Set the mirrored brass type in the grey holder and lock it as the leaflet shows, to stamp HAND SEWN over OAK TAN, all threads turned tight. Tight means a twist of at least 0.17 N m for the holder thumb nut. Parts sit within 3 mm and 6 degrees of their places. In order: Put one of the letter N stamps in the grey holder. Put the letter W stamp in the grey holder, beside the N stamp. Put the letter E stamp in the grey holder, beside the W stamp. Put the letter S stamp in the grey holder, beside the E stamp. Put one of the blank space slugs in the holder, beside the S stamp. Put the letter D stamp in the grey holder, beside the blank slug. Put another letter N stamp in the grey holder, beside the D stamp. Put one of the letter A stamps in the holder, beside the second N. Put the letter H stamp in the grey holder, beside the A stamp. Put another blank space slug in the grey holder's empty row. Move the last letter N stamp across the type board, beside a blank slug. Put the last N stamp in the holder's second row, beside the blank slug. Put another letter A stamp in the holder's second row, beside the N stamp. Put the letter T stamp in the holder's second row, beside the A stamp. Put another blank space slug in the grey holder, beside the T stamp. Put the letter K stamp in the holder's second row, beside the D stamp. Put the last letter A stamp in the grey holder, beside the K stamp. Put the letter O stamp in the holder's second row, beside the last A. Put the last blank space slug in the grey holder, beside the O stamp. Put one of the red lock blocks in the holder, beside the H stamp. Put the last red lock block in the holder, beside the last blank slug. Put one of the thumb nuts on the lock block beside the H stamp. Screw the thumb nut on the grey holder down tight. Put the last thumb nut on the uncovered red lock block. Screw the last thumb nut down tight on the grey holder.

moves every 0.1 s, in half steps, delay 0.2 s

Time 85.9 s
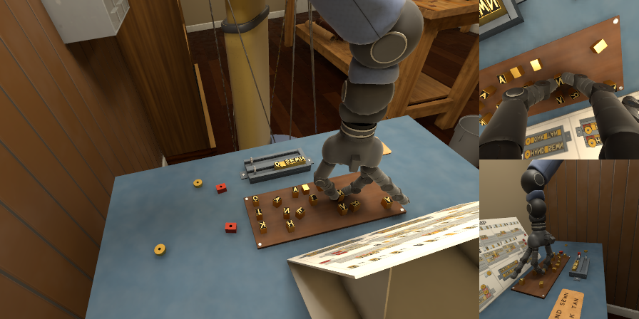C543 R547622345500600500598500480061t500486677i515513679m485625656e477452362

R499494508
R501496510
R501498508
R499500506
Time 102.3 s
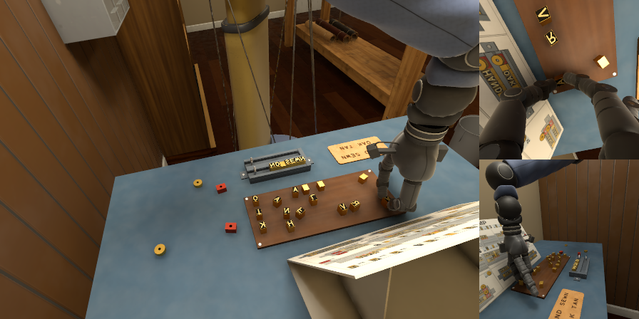C543 R573622339500600500518500598064t500484676i515516678m485625656e481483362

R494446503
R487440509
R461450522500502500500
R433468534
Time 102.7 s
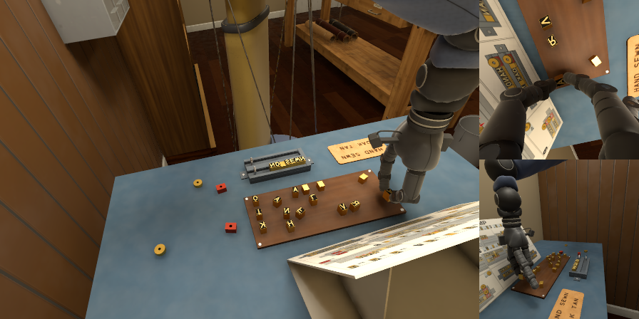C543 R573614340500600500518500598064t500484676i515516678m485625656e480477362

R414480542502502500500
R404488547502504500500
R397494550
R397494550502504498500
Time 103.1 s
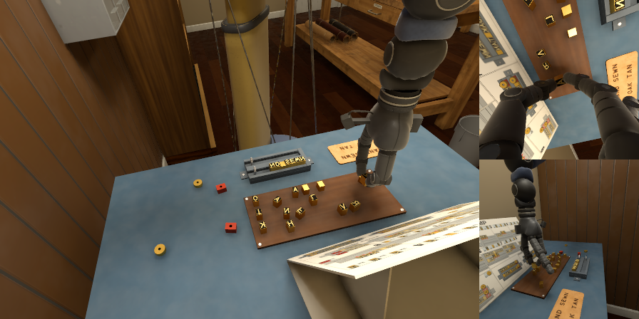C543 R558608347499600499520501598064t500484675i515516678m485625656e479452361

R398494548
R395496550500504498500
R397498550
R400498548502502500500
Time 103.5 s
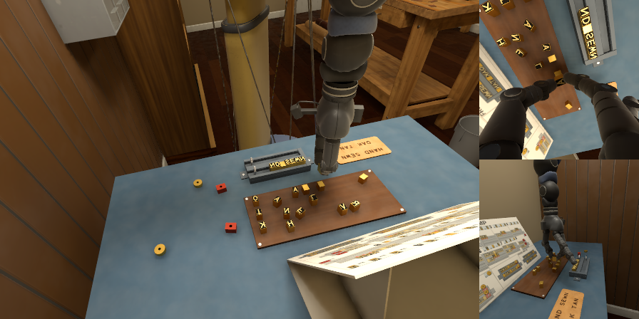C543 R536607357500600500522500597064t500484675i515516678m485625656e481428364

R406502545502502500500
R416504542500504500500
R433510534
R453518523
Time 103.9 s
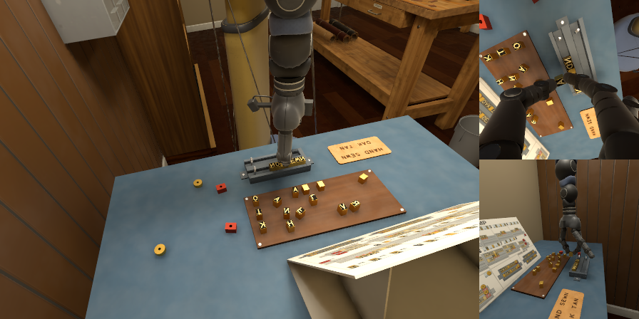C543 R515608367500600500525500597064t500484675i515516678m485625656e481417367

R474522513
R491516507
R498508504
hold
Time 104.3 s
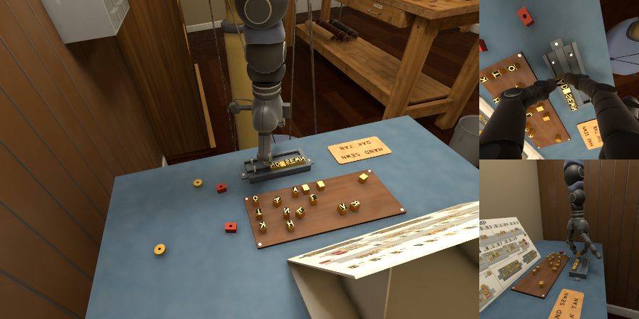C543 R507612371500600500525500597064t500484675i515516678m485625656e481418366

hold
hold
R500498502
hold
hold
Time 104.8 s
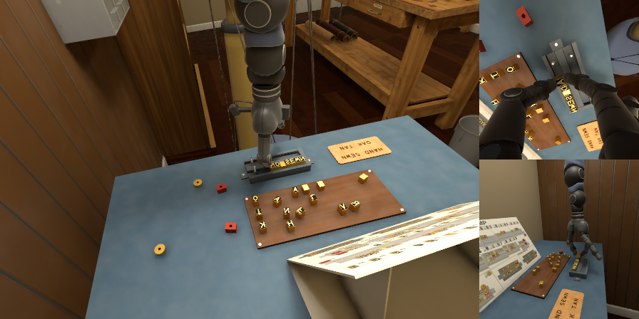C543 R507613372500600500525500597064t500484675i515516678m485625656e480420366

hold
hold
R498508504500498500500
R496520503500496500500
R498520502500496500500
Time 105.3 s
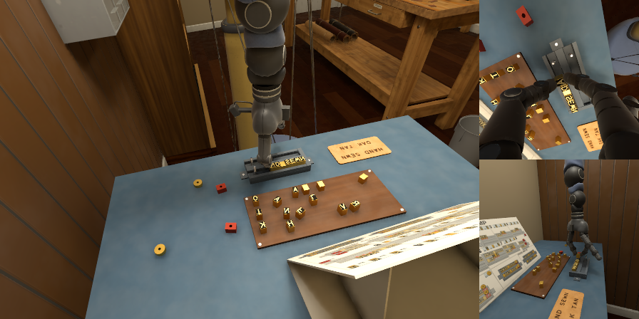C543 R507614371500600500525500597064t500484675i515516678m485625656e480420366

R500514502
R500506502
R500502502
R500502502
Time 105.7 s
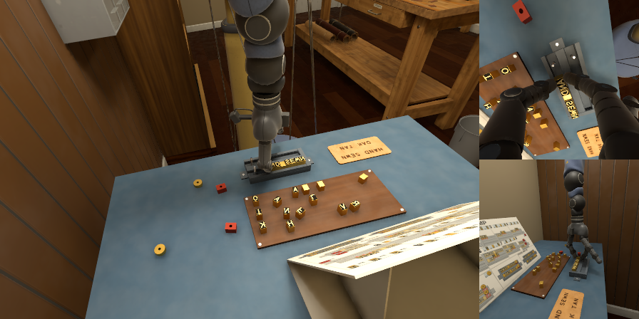C543 R507618372500600500523500597064t500484675i515516678m485625656e480425365

R502502502
R502502502
R502500502
R502500502
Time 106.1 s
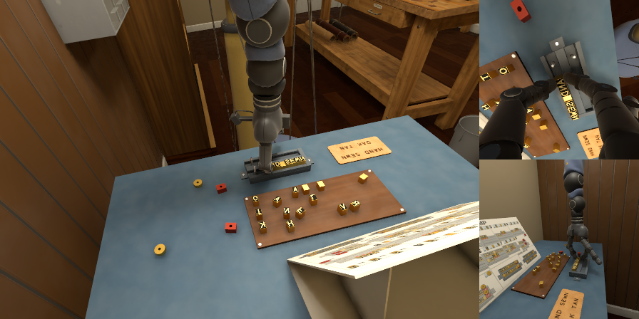C543 R507619371500600500523500597064t500484675i515516678m485625656e480426365

hold
hold
hold
R500496502
Rt500495500i500505500
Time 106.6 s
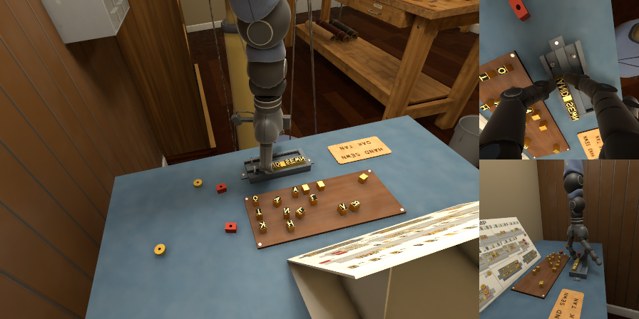C543 R507620371500600500523500597064t500484675i515516678m485625656e479427365

Rt500491500i500509500
Rt500488500i500512500
Rt500493500i500507500
Rt500500501i500499500
Rt500504501i500495500
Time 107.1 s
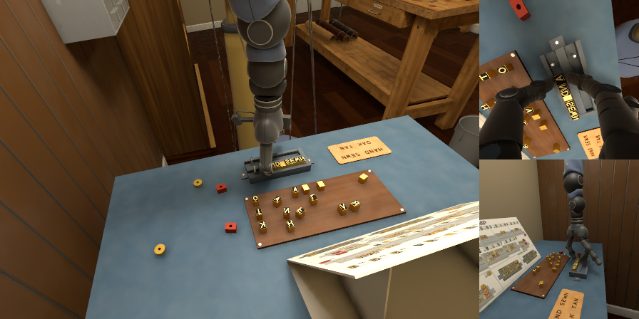C543 R507619371500600500523500597075t500477675i515524678m485625656e479427365

Ri500495500
Ri500497500
Ri500498500
hold
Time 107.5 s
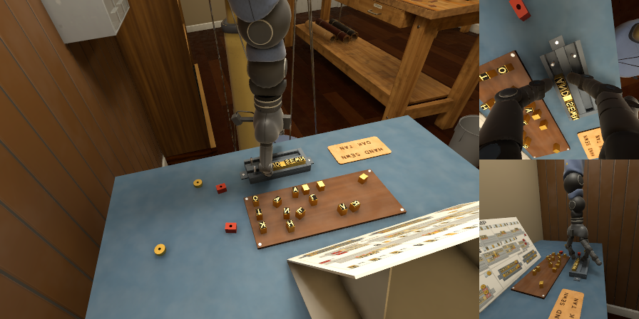C543 R507619371500600500523500597074t500477676i515522678m485625656e479427365

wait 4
R500498502
hold
hold
hold
R498484504
R498470500500498500500
R501460490500486500500
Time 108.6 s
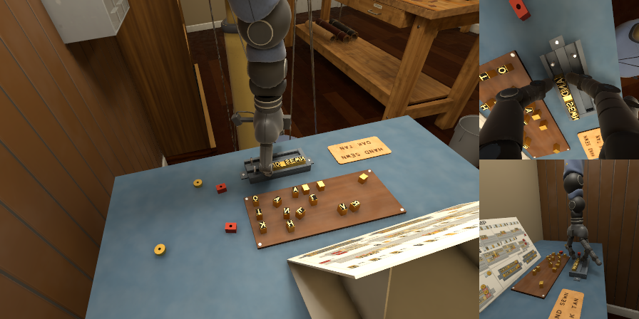C543 R507620371500600500523500597073t500478677i515521678m485625656e479427365

R505458476500470500500
R509468455500446500500
R512484435500426500500
R513494423500414500500
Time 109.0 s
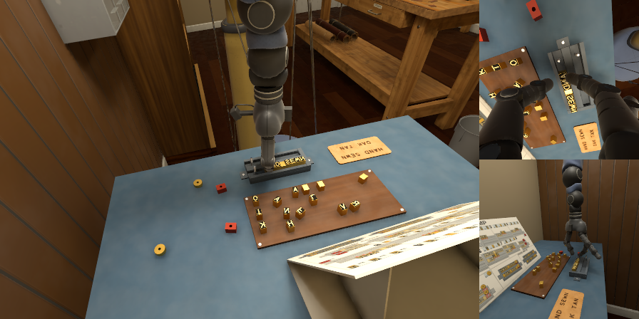C543 R508612369500600500512500599073t500478677i515521678m485625656e481419366

R516496417500406498500
R516498417500404500500
R516498417498406500500
R515498425498412498500
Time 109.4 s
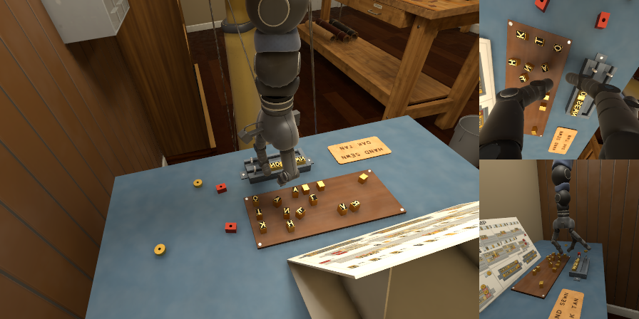C543 R511610352500600501451499587073t500478677i515521678m485625656e485417365

R512502433498420498500
R508510447498438500500
R504518464498456500500
R502518484498478500500
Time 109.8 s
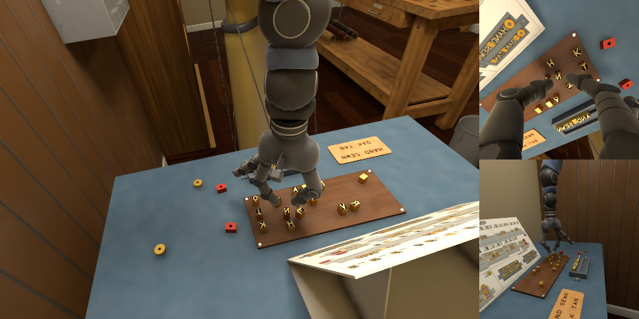C543 R514611335500600501407500538073t500478677i515521678m485625656e489420363

R500514496
R500506502498500500500
hold
hold
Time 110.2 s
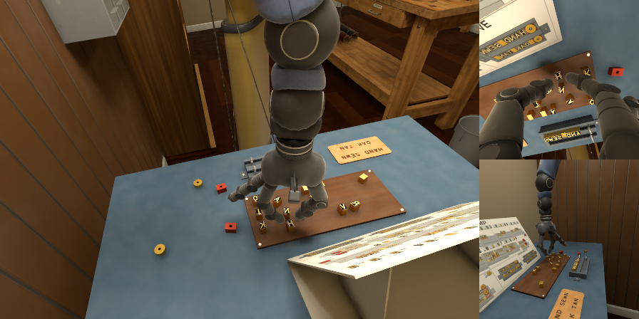C543 R515615330500600500402500518073t500478677i515521678m485625656e489425362

R500496502500500500500
hold
hold
hold
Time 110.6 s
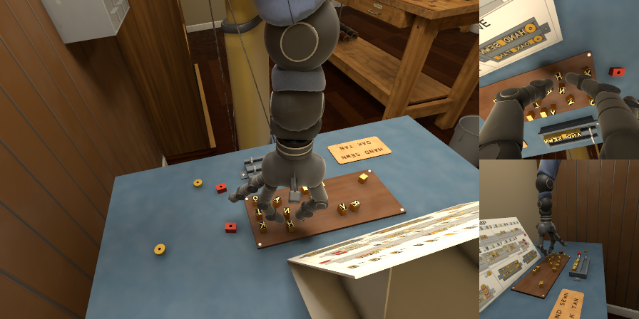C543 R515616330500600500402500518073t500478677i515521678m485625656e489426362

R500504502
R502510500
R502516500
R500518502
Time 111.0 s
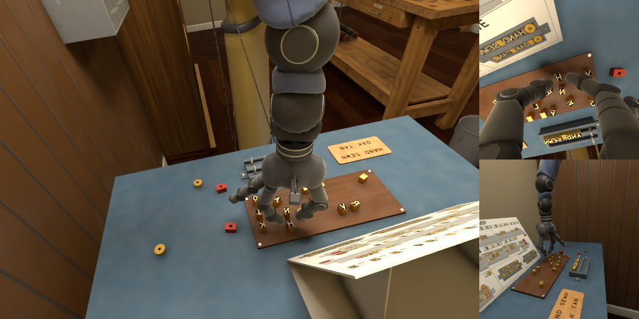C543 R515617330500600500402500518073t500478677i515521678m485625656e489427362

R498516504
R498510502
hold
R500500504
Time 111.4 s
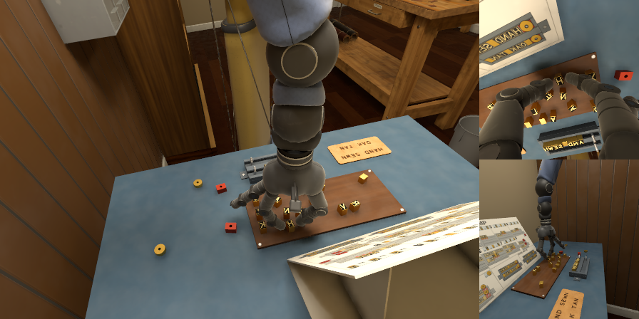C543 R515621329500600500402500518073t500478677i515521678m485625656e487431361

R500498504
hold
hold
Rt500508500i500492500
hold
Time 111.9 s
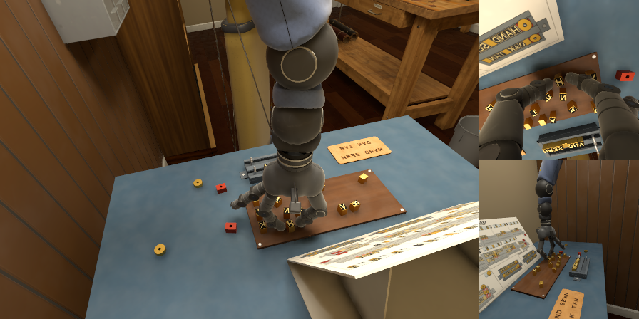C543 R515622329500600500402500518073t500478677i515521678m485625656e487432361

hold
hold
Rt500504500i500496500
Rt500505499i500494499
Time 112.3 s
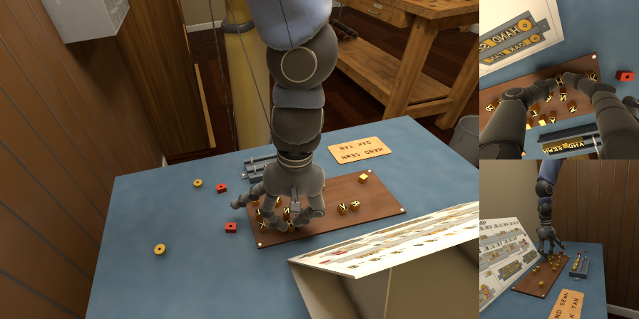C543 R515622329500600500402500518063t500484677i515515678m485625656e487432361

Rt500507499i500492498
Rt500507498i500491497
Rt500507497i500489496
Rt500507496i500488495
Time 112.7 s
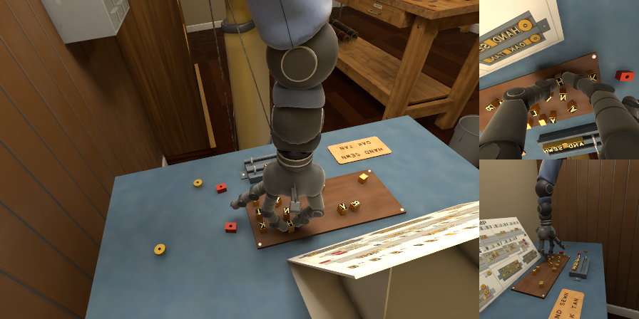C543 R515622329500600500402500518061t500486677i515514679m485625656e487432361

hold
hold
R500494502
R500490502
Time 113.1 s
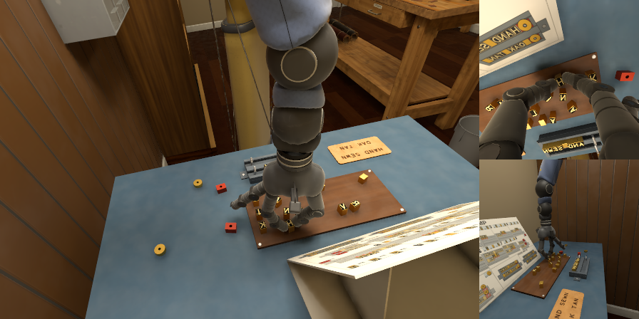C543 R515622329500600500402500518061t500486676i515514679m485625656e487432361

R500490500
R498492496
R497494492
R497496490
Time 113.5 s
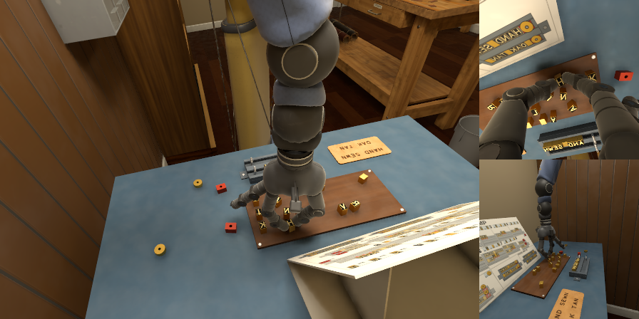C543 R516621329500600500402500518061t500486676i515514679m485625656e487431361

R499498492
R499500494
R500502498
R500502502
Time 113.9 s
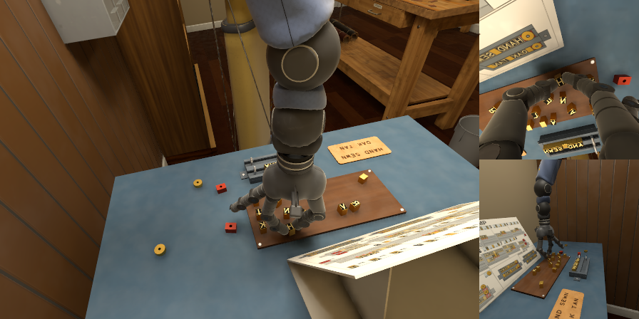C543 R515621327500600500402500518061t500486676i515514679m485625656e487432361

hold
hold
Rt500490500i500508500
Rt500486499i500511500
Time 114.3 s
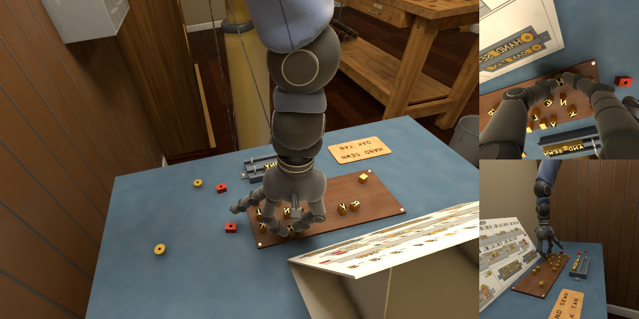C543 R515622326500600500402500518061t500486676i515514679m485625656e487433361

Rt500488498i500510499
Rt500492500i500507500
Rt500501501i500500499
Rt500504501i500498500
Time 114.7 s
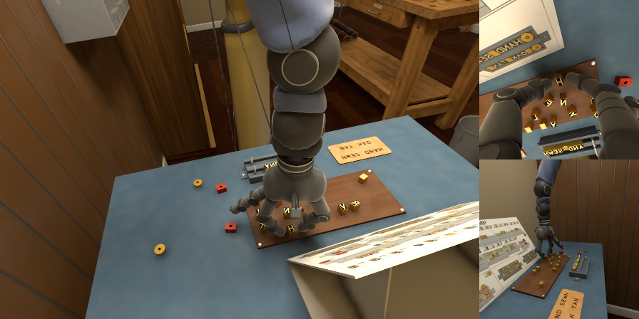C543 R515622326500600500402500518077t500474675i515523678m485625656e487433361

Rt500505501i500497500
hold
hold
Ri500499500
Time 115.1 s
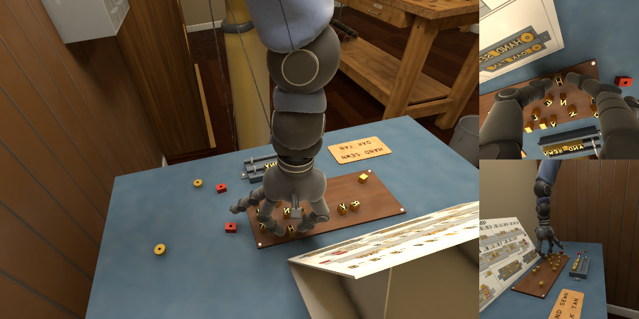C543 R515622326500600500402500518074t500477677i515521678m485625656e487433361

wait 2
R500484502
R500468502500502500500
R500462502500518500500
R500466502500536500500
R500476500500558500500
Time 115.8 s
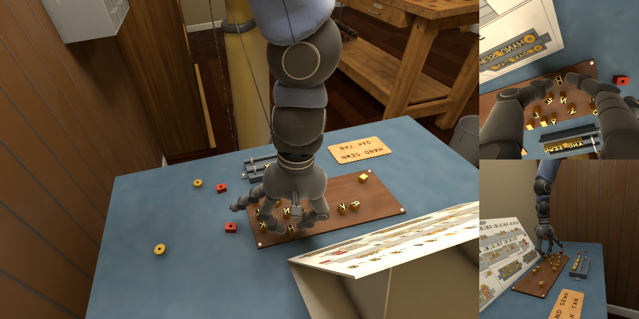C543 R515619326500600500402500518073t500478677i515521678m485625656e488430361

R502488498500576500500
R502496498500586500500
R502496496500592500500
R502496496500590500500
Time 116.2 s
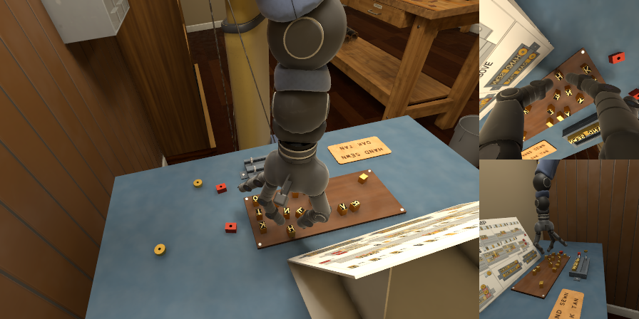C543 R516614326500600500417500556073t500478677i515521678m485625656e486427363

R504496498500580500500
R504498500500566500500
R500502502500550502500
R500506502500530500500
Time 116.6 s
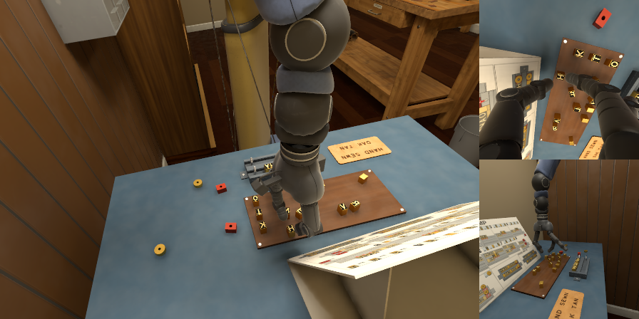C543 R517614324500600500469500595073t500478677i515521678m485625656e481429363

R500508502500514500500
R500504502500506500500
hold
hold
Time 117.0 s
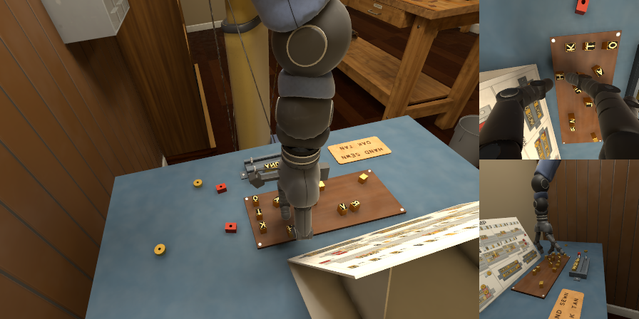C543 R517616324500600500495500600073t500478677i515521678m485625656e479432363

hold
hold
R500504502500502500500
R500512504500504500500
R500516504500504500500
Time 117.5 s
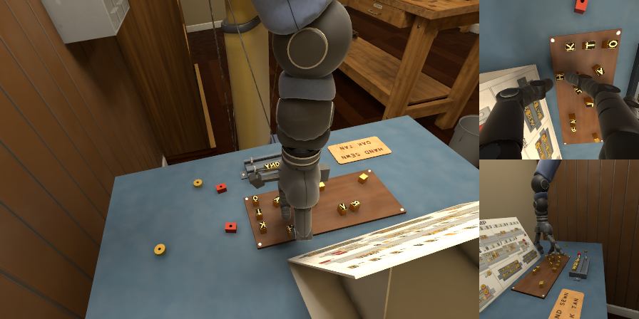C543 R517616324500600500496500600073t500478677i515521678m485625656e479432363

R498516502
R498512502
R500508504
R500504504
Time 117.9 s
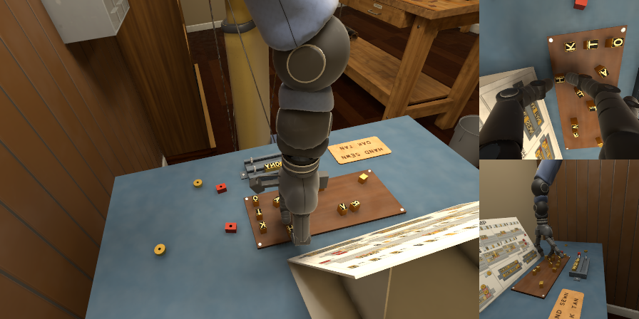C543 R517620324500600500499500600073t500478677i515521678m485625656e479436363

R500502502
hold
hold
hold
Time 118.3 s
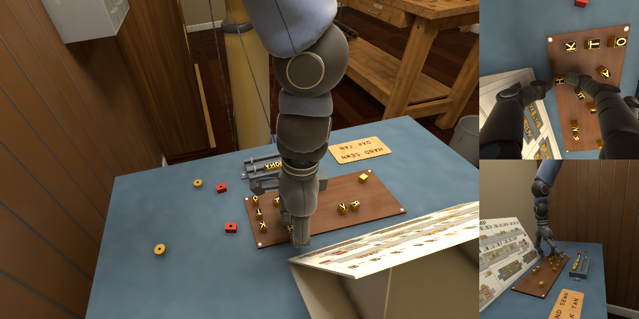C543 R517622324500600500499500600073t500478677i515520678m485625656e479438363

Rt500506500i500494500
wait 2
Rt500504500i500496500
Rt500505499i500494499
Rt500507498i500492498
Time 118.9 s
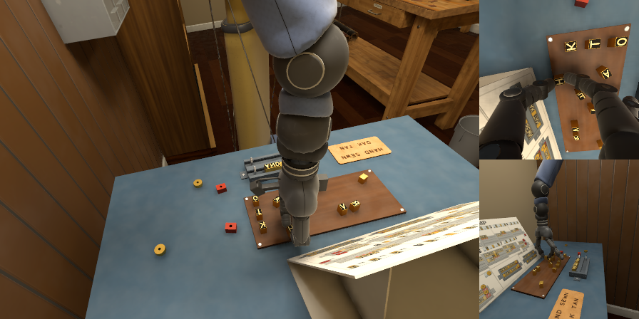C543 R517622324500600500499500600067t500482677i515517679m485625656e479438363

Rt500508497i500491497
Rt500508497i500489496
Rt500508496i500488495
hold
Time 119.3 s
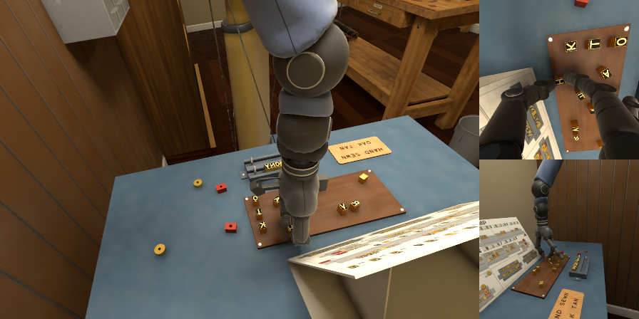C543 R517622324500600500499500600065t500484677i515516679m485625656e479438363

hold
R500482502
R500464504
R497446506
